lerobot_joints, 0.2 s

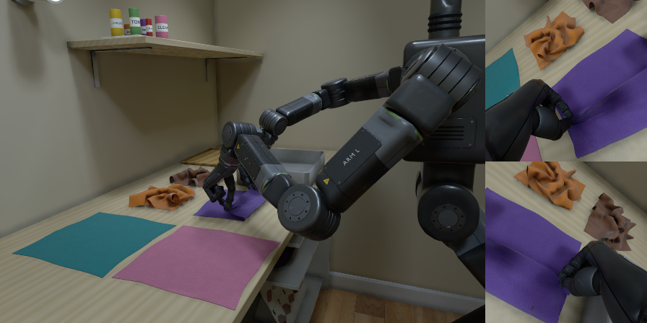R joints 82 34 -100 94 58 -60 71, 516 -105 831, -21 10 -97, 98 3 -21, 0, tips 13 43 124, 19 53 126, 3 51 126, -12 47 121, -28 49 109. L joints 39 15 -35 95 24 -92 39, 512 92 832, -21 -10 -97, -98 1 21, 0, tips 10 -41 122, 18 -51 124, 6 -45 63, -10 -43 56, -22 -42 51. Torso joints 294. Base. Camera 77 939 1191, 40 -89 -24, -91 -41 -2
{"right_j1.pos": 82.1, "right_j2.pos": 34.2, "right_j3.pos": -99.7, "right_j4.pos": 94.1, "right_j5.pos": 58.2, "right_j6.pos": -59.7, "right_j7.pos": 71.4, "right_grip.pos": 0, "right_thumb_x.pos": 13.3, "right_thumb_y.pos": 43.2, "right_thumb_z.pos": 124.2, "right_index_x.pos": 19.2, "right_index_y.pos": 52.8, "right_index_z.pos": 126.3, "right_middle_x.pos": 2.9, "right_middle_y.pos": 51.3, "right_middle_z.pos": 125.6, "right_ring_x.pos": -12.5, "right_ring_y.pos": 47.3, "right_ring_z.pos": 121.4, "right_little_x.pos": -28.1, "right_little_y.pos": 49.2, "right_little_z.pos": 109.3, "left_j1.pos": 39.2, "left_j2.pos": 15.4, "left_j3.pos": -35.4, "left_j4.pos": 94.5, "left_j5.pos": 23.6, "left_j6.pos": -92.3, "left_j7.pos": 38.8, "left_grip.pos": 0, "left_thumb_x.pos": 10.4, "left_thumb_y.pos": -40.9, "left_thumb_z.pos": 122.5, "left_index_x.pos": 17.8, "left_index_y.pos": -51.3, "left_index_z.pos": 123.8, "left_middle_x.pos": 6.4, "left_middle_y.pos": -44.9, "left_middle_z.pos": 63.1, "left_ring_x.pos": -10.2, "left_ring_y.pos": -43.1, "left_ring_z.pos": 55.9, "left_little_x.pos": -21.8, "left_little_y.pos": -41.6, "left_little_z.pos": 51.1, "t1.pos": 294.3, "forward.pos": 0.0, "left.pos": 0.0, "turn_left.pos": 0.0}

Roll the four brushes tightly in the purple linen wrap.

{"right_j1.pos": 80.9, "right_j2.pos": 34.9, "right_j3.pos": -100.2, "right_j4.pos": 95.9, "right_j5.pos": 52.7, "right_j6.pos": -58.5, "right_j7.pos": 74.8, "right_grip.pos": 0, "right_thumb_x.pos": 17.9, "right_thumb_y.pos": 65.9, "right_thumb_z.pos": 114.5, "right_index_x.pos": 19.4, "right_index_y.pos": 36.0, "right_index_z.pos": 119.5, "right_middle_x.pos": 4.1, "right_middle_y.pos": 44.7, "right_middle_z.pos": 122.1, "right_ring_x.pos": -12.5, "right_ring_y.pos": 47.2, "right_ring_z.pos": 121.4, "right_little_x.pos": -27.9, "right_little_y.pos": 49.8, "right_little_z.pos": 109.3, "left_j1.pos": 37.2, "left_j2.pos": 16.1, "left_j3.pos": -35.9, "left_j4.pos": 96.1, "left_j5.pos": 21.1, "left_j6.pos": -89.3, "left_j7.pos": 39.8, "left_grip.pos": 0, "left_thumb_x.pos": 17.8, "left_thumb_y.pos": -64.7, "left_thumb_z.pos": 111.6, "left_index_x.pos": 20.8, "left_index_y.pos": -30.0, "left_index_z.pos": 112.5, "left_middle_x.pos": 6.3, "left_middle_y.pos": -45.0, "left_middle_z.pos": 63.0, "left_ring_x.pos": -10.6, "left_ring_y.pos": -42.8, "left_ring_z.pos": 56.1, "left_little_x.pos": -21.3, "left_little_y.pos": -41.1, "left_little_z.pos": 51.6, "t1.pos": 294.4, "forward.pos": -0.1, "left.pos": -0.2, "turn_left.pos": 0.0}
